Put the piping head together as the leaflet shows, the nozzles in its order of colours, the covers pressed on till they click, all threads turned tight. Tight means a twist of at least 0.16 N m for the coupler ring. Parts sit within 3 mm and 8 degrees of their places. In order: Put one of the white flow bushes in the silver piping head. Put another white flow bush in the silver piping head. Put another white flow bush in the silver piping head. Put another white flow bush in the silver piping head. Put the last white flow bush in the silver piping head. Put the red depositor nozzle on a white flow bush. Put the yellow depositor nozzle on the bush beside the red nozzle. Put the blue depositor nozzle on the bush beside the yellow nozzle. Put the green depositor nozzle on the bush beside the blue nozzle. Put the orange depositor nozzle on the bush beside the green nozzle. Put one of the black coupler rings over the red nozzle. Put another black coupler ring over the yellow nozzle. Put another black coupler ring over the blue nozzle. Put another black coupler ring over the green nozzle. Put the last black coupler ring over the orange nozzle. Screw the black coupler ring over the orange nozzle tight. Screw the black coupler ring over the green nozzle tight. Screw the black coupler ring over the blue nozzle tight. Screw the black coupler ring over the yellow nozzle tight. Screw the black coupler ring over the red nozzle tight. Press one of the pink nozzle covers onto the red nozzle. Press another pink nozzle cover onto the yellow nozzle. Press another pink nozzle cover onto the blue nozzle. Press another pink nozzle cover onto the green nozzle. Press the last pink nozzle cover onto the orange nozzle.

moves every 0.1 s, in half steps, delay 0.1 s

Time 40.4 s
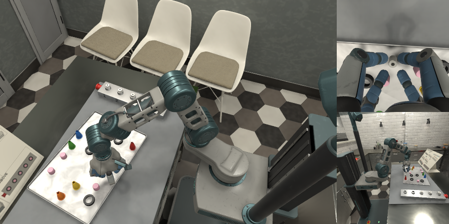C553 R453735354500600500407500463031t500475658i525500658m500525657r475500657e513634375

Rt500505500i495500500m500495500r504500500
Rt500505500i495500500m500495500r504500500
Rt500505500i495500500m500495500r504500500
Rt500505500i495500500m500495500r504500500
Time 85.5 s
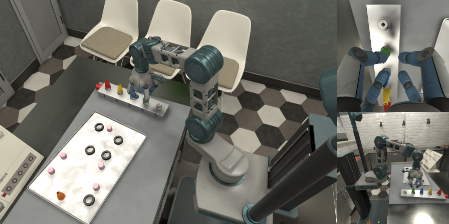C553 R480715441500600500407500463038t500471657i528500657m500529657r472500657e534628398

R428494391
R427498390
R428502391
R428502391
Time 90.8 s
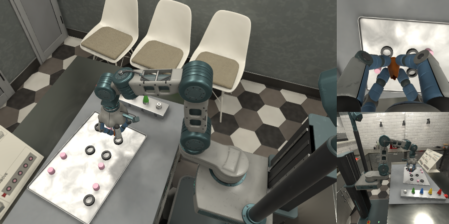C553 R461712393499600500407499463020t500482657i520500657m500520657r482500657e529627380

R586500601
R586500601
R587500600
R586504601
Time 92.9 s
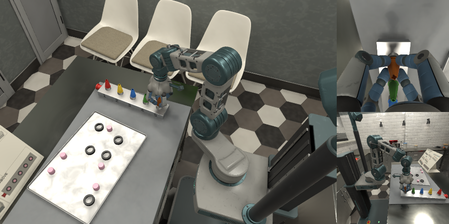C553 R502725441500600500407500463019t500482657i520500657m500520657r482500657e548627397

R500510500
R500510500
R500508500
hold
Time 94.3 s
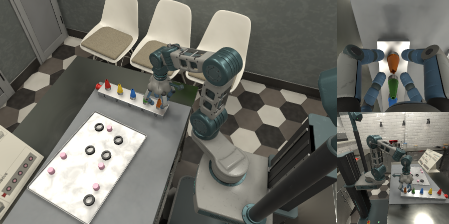C553 R502723441500600500407500463051t500465657i536500658m500535657r466500657e549627396

R460460454500498500500
R438474432499494498500
R424484417499494498500
R419494408498494501500
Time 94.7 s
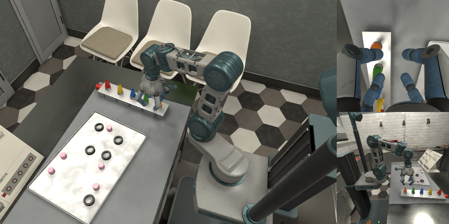C553 R491714429500600500408501461056t500462657i537500657m500537657r463500657e549627391

R418498406498492501500
R419498408500490500500
R419500408500490500500
R419502408498492501500
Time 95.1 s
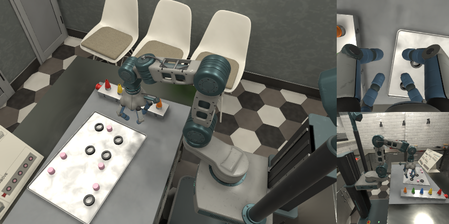C553 R474713409501600501411501455056t500462657i537500657m500537657r463500657e540627386

R419502408498492501500
R419508408499492503500
R420518410499492503500
R432536422500492500500
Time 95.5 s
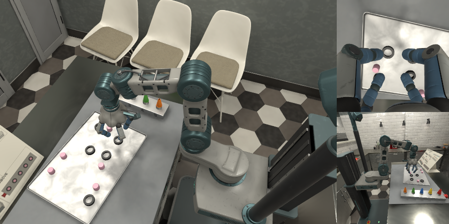C553 R456714389500600500413500450056t500462657i537500657m500537657r463500657e526627380

R444554438500492500500
R465560460
R486554483499498503500
R496532498499498503500
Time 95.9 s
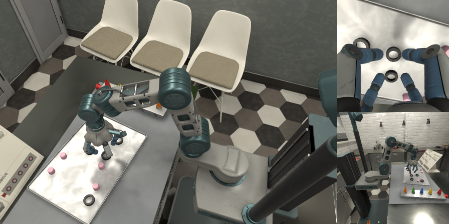C553 R446726377501600500416501446056t500462657i537500657m500537657r463500657e512631375

hold
hold
hold
hold
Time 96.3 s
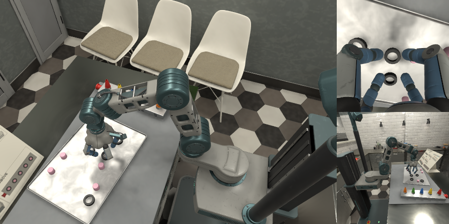C553 R446728377500600500416500446056t500462657i537500657m500537657r463500657e510631375

R501522502
R503542501
R500550500
R500544500t500503500i495500500m500496500r504500500
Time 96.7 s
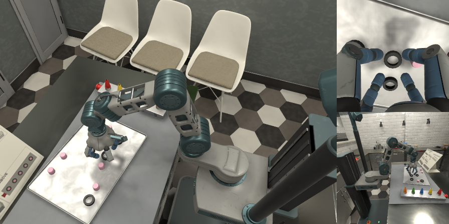C553 R446734377500600500416500446056t500462657i537500657m500537657r463500657e509632375

R500528500
R500512500t500503500i495500500m500496500r504500500
R500504500t500503500i495500500m500496500r504500500
Rt500503500i495500500m500496500r504500500
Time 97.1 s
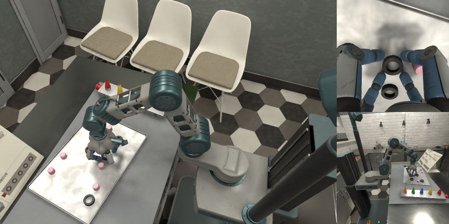C553 R446739377500600500416500446049t500465657i533500657m500533657r466500657e505634375

Rt500503500i495500500m500496500r504500500
Rt500503500i495500500m500496500r504500500
Rt500503500i495500500m500496500r504500500
Rt500503501i499500500m500496500r499500500
Rt500503501i500500499m500501500r499500500
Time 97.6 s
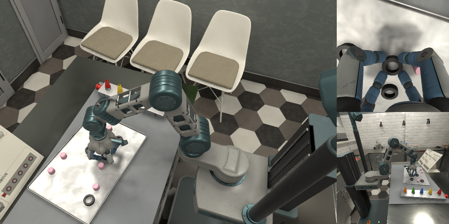C553 R446739377500600500416500446039t500470657i527500658m500528657r470500658e505634375

Rt500504500
Rt500501499i495500498m500496499r504500499
Rt500504498i490500497m500489497r509500497
Rt500506497i485500495m500484494r514500495
Rt500507497
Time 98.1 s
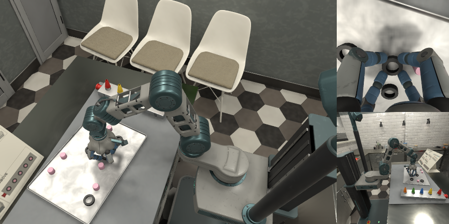C553 R446739377500600500416500446036t500472657i526500657m500527658r471500657e505634375

Rt500507497r513500495
hold
R501490502
R501466502
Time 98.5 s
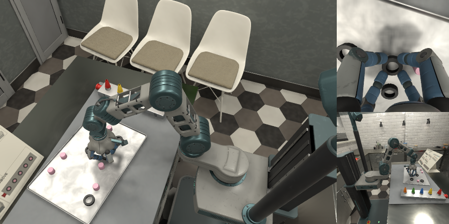C553 R446739377500600500416500446035t500473656i525500657m500527657r471500657e505634375

R500434504
R498406517
R497396539500498500500
R494406566500496500500
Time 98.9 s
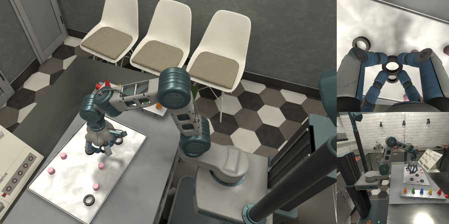C553 R445723379500600500416500446035t500473656i525500657m500527657r471500657e511631376

R489428589499494498500
R487456609499492498500
R487478623500492500500
R489490629500492500500
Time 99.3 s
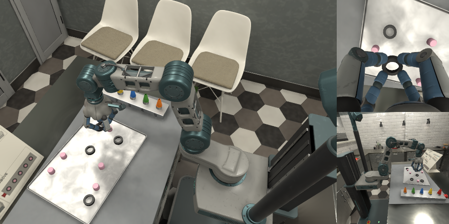C553 R443710399500600500419500441035t500473656i525500657m500527657r471500657e513631383

R487498630502492499500
R486502628502492499500i487501495r513501495
R485502626501492502500i487501495r513501495
R488500627501492502500i487501495r513501495
